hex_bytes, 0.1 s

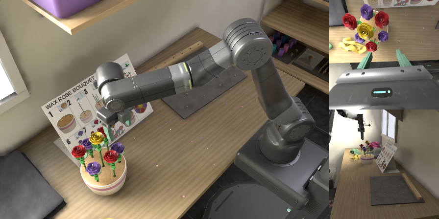R -149 849 651, -1 100 0, 65 0 76, 70. Base. Camera 1988, 0 76 65, 100 0 0

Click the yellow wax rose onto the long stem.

7388B27FE8008008005CB800800800
